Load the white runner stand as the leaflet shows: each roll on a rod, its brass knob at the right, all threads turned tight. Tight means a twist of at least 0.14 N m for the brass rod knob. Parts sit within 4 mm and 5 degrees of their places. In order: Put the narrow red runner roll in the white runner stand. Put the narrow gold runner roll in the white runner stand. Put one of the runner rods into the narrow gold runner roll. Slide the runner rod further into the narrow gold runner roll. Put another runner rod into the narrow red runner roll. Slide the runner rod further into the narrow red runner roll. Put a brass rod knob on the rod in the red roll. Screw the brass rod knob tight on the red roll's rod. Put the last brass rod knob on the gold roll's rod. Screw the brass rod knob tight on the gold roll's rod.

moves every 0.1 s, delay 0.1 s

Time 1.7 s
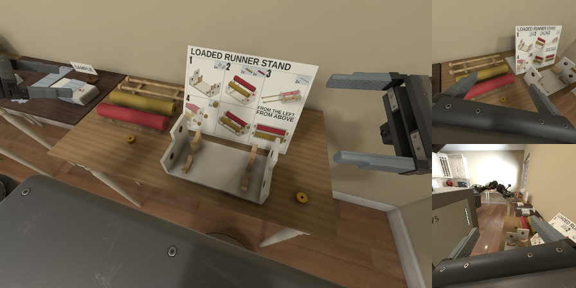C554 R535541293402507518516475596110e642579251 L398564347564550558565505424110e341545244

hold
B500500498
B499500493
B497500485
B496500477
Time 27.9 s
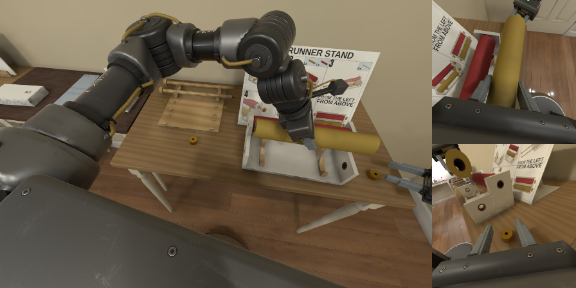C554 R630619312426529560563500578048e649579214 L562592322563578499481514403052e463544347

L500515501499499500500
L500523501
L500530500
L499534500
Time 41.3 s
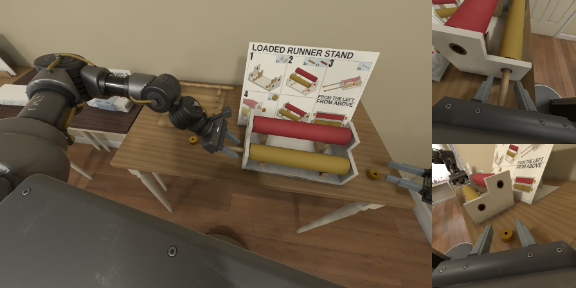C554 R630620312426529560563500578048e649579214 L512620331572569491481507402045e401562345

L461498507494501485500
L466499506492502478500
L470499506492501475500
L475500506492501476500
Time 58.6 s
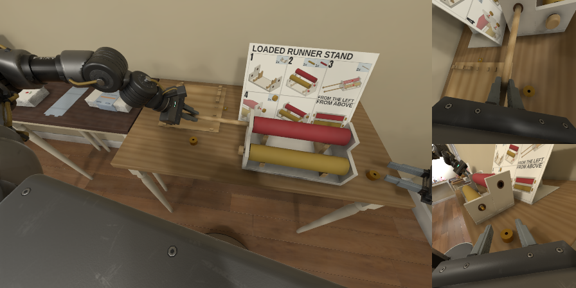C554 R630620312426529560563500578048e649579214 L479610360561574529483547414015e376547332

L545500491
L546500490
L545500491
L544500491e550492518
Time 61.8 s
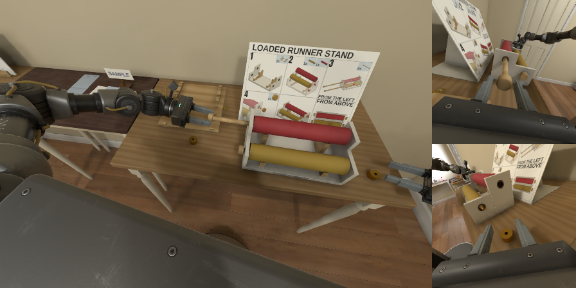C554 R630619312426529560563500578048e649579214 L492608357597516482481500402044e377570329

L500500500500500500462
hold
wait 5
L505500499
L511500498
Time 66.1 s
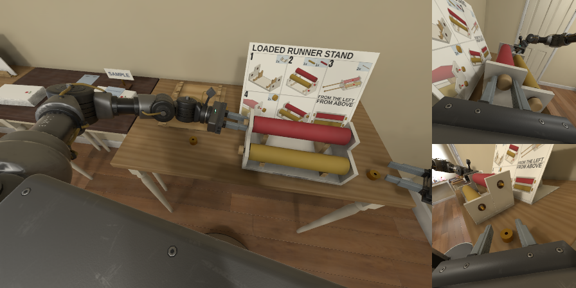C554 R630620312426529560563500578048e649579214 L523609351597514481481500402034e398578340

hold
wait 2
R496494502 L492498502
R491486504499501499500 L484495504499500500500
R483474507 L481490508494498502500
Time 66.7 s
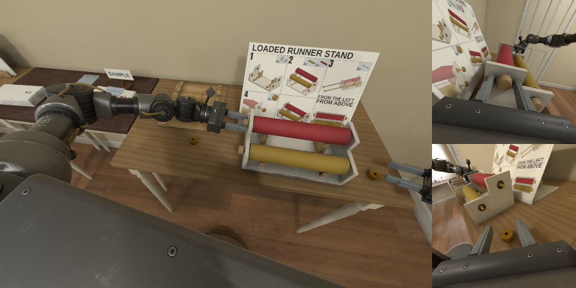C554 R630619312426529560563500578048e649579214 L521609351597514482481500402043e396578339

R476464510499501498500 L482485512487496505500
R469459513498502498500 L491481517477493508500
R464458515498502498500 L501478521469490511500
R460461515498502498500 L505478522467489512500
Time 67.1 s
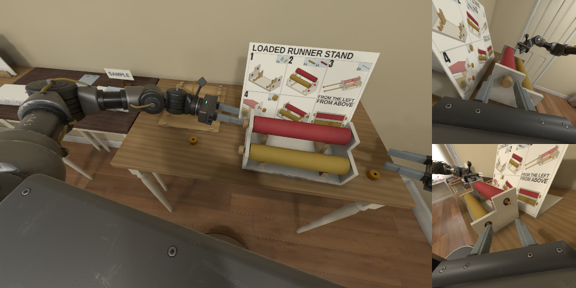C554 R620605316428533561565500576048e650576211 L515603356597517484488480403043e391573338

R457464515498502498500 L505479520468489512500
R453468515499502498500 L504482517473491510500
R449472516499502498500 L503485514478492508500
R447477516498502498500 L502490510485494505500
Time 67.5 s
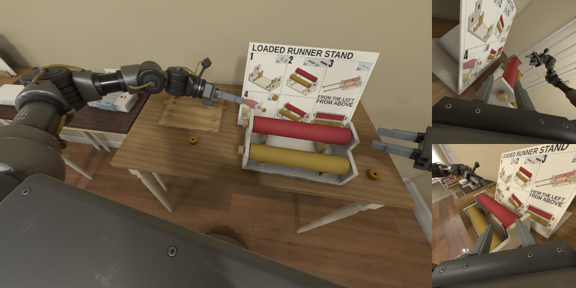C554 R601589323431537562567500574048e650576217 L517594365596527489509438422043e394567341

R446481515498502498500 L501494505491497503500
R444486515498502498500 L500497502
R443490514498502498500 L500499501
R443493514498502498500
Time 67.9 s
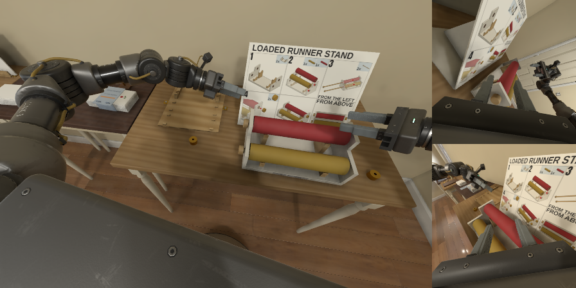C554 R577581330434541563569500572048e647580236 L517591368595531490516427434043e395564342

R443496513498503498500 L500500500
R442499513498503498500
R442503512497502497500
R441507511497502497500
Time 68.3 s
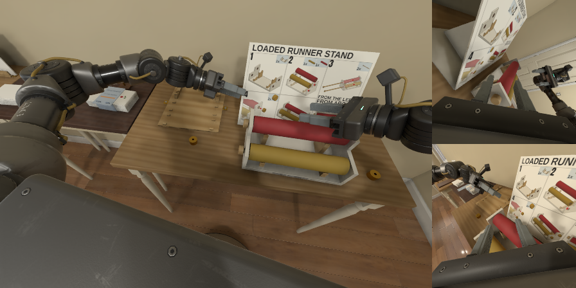C554 R552579336438545565572500569048e637581261 L517591368595531490516427433043e396564342

R442510511498502498500e463490550
R444513510498502498500e461490545
R444516509498503498500e455492543
R444520509497503498500e455491539
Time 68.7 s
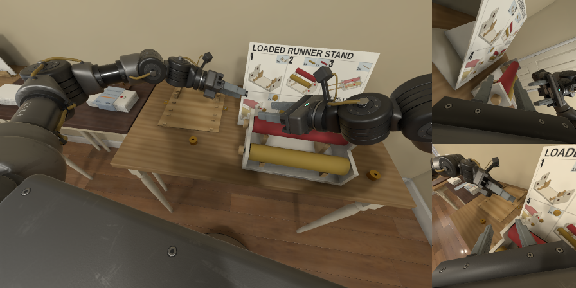C554 R527584341442550564574500567048e620577284 L517591368595531490516427433043e396564342

R446523509497502498500e454496532
R449528507498502498500
R451532505498503498500
R453536505497503498500
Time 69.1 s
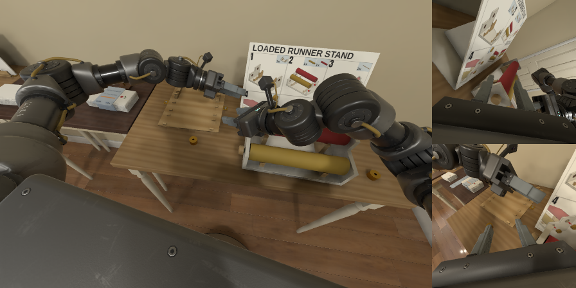C554 R504594344446554565577500564048e600577298 L517591368595530490516427433043e396564342

R454538504497503498500
R458541503497503498500
R463542501497502498500
R473535500498502499500
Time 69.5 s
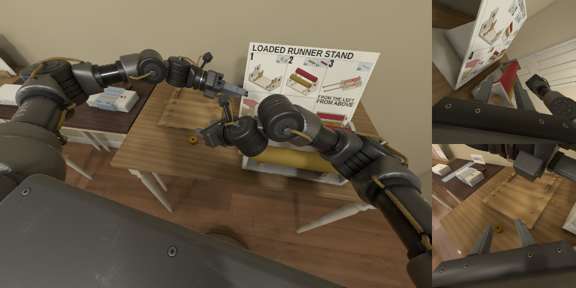C554 R484610346450558565579500561048e579587302 L517591368595530490516427433043e396564342

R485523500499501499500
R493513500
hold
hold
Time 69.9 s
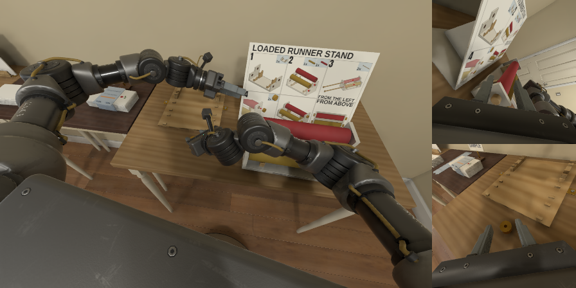C554 R475620346453560564580500560048e572594300 L517591368595530490516427433043e396564342

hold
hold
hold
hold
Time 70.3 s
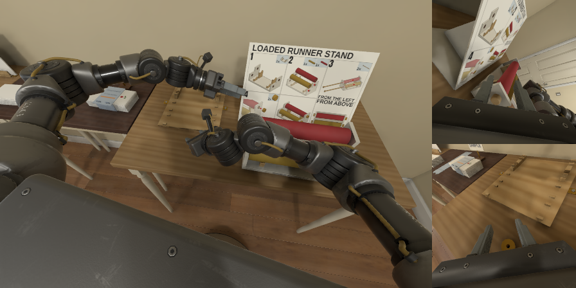C554 R475621346452560564580500560048e572594300 L517591368595530490516427433043e396564342

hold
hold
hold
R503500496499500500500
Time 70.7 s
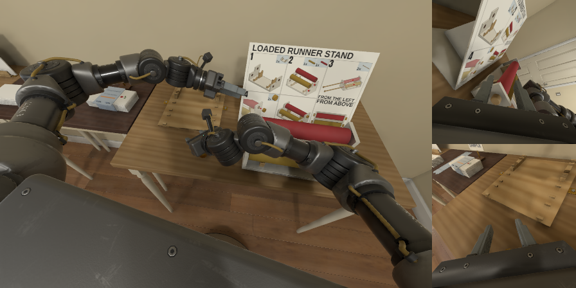C554 R475621346452560564580500560048e572594300 L517591368595530490516427433043e396564342

R505500492498500499500
R510500485496500497500
R514499479495500496500
R516499476494500495500e497482509
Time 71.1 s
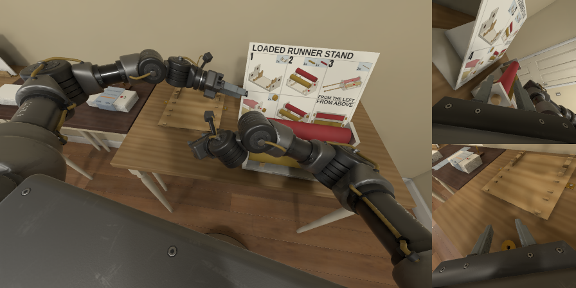C554 R478621341454564561580500560048e572593300 L517591368595530490516427433043e396564342

R516499477494501495500e498471514
R512500483495501496500e498473512
R508501489496500497500e500480508
R504500495e501487505
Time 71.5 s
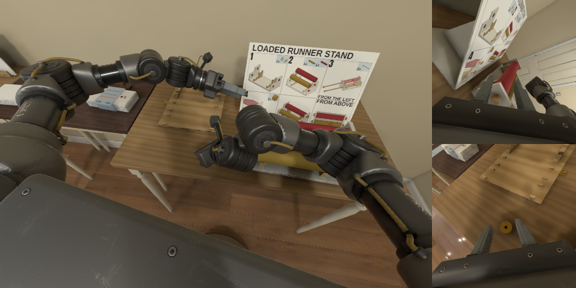C554 R484620333458571557581500559048e572585304 L517591368595530490516427433043e396564342

hold
hold
hold
R498506502e501498500
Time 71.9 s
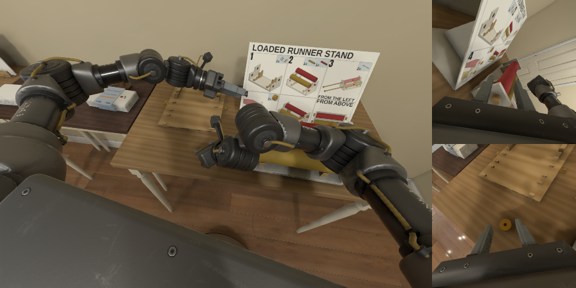C554 R485620332458572556580500559048e572581305 L517591368595530490516427433043e396564342

R496512505e502496500
R496515506e504497500
R496516506500500500500
R496514505
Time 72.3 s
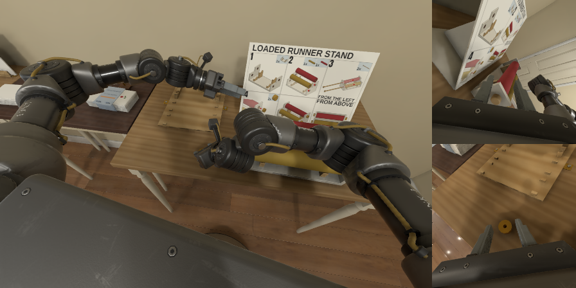C554 R483625334459572556581500559048e573580306 L517591368595530490516427433043e396564342

R497512504
R498508503
R499505501
hold
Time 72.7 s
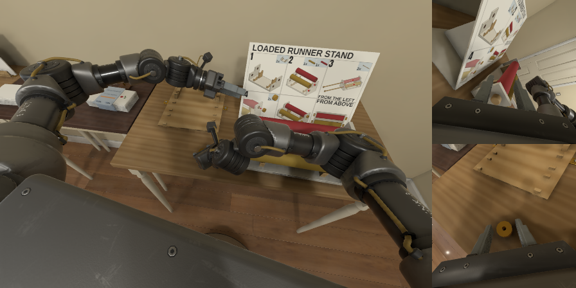C554 R482630336459572556580500559048e573584304 L517591368595531490516427433043e396564342

R500500500
hold
R500500500500500500460
R500500500500500500460
R500500500500500500460
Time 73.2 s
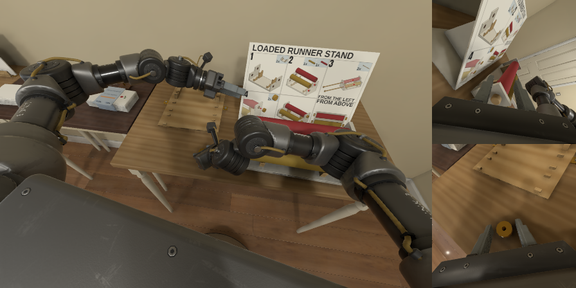C554 R482631336459572556580500559048e573585304 L517591368595530490516427433043e396564342

R500500500500500500460
R500500500500500500469
hold
hold
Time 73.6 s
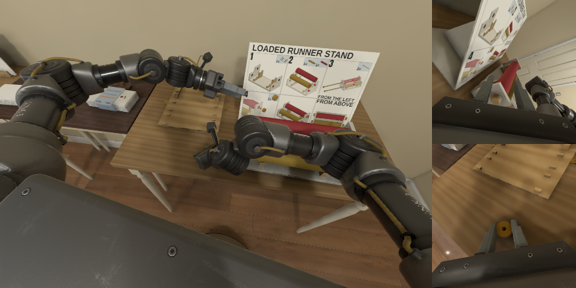C554 R482631336459572556581500559030e573585304 L517591368595530490516427433043e396564342

hold
R500490500 L500501499496499501500e498497499
R502478499500501501500 L499503497491498501500
R510465498497504505500e508460511 L498507494485497500500
R519457496494507509500e522441512 L497511491477495500500
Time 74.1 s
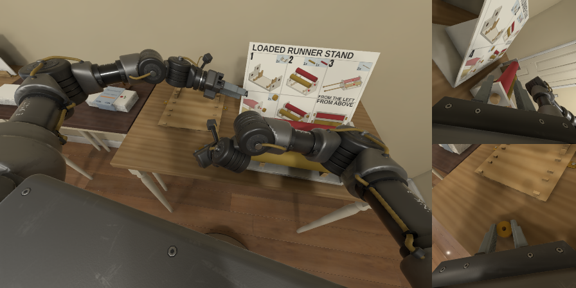C554 R482626336459572556581501559030e573582305 L517591367595531489518423438043e395564342

R528453495492509513500e534449503 L496514488469493500500
R535453494490511515500e543457495 L496515486464493501500
R541455495489512516500e553458488 L496517485462493501500
R544459496489512516500 L496517486461493501500
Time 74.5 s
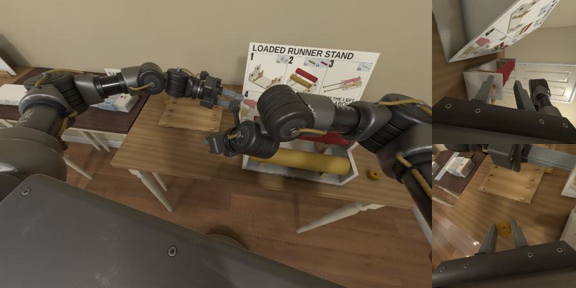C554 R493607334453570554586521547030e586560307 L516597363596526486522405478043e393571340

R548463497490512516500 L495517486461494502500
R551468497490512515500 L495517486462495502500
R554470497489513516500 L496515487466495502500
R555473498489513516500e556505456 L497512489472496502500
